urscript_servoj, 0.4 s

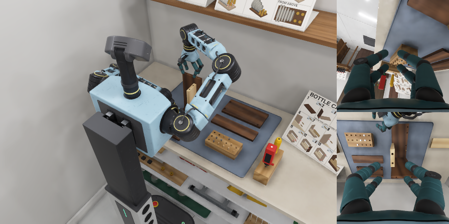R joints 118 12 -102 82 118 -89 -24, 460 6 394, 0 0 -100, -2 100 0, 50, tips 18 -33 131, 19 33 131, -19 34 131, -19 -33 131. L joints 59 34 -95 123 51 -51 -65, 312 -62 139, 6 -58 -81, 94 32 -16, 18, tips 18 17 131, 19 -17 131, -19 -17 131, -19 17 131. Torso joints 854. Base. Camera -506 -671 1291, 53 47 -71, 60 -80 -8
servoj([2.0682, 0.2028, -1.7793, 1.4235, 2.0655, -1.5539, -0.4272]) # right
rq_move(140) # right
set_thumb([0.018, -0.033, 0.131]) # right
set_index([0.019, 0.033, 0.131]) # right
set_middle([-0.019, 0.034, 0.131]) # right
set_ring([-0.019, -0.033, 0.131]) # right
servoj([1.0325, 0.5958, -1.6513, 2.1443, 0.8939, -0.8904, -1.1421]) # left
rq_move(215) # left
set_thumb([0.018, 0.017, 0.131]) # left
set_index([0.019, -0.017, 0.131]) # left
set_middle([-0.019, -0.017, 0.131]) # left
set_ring([-0.019, 0.017, 0.131]) # left
set_torso([0.854])
set_base([0.000, 0.000, 0.0000])

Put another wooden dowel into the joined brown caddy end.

servoj([2.0686, 0.2043, -1.7789, 1.4266, 2.0654, -1.5525, -0.4257]) # right
servoj([0.9754, 0.1468, -1.6144, 1.7386, 0.6465, -1.0390, -0.8582]) # left
rq_move(214) # left
set_thumb([0.019, 0.017, 0.131]) # left
set_base([0.000, 0.000, 0.0003])
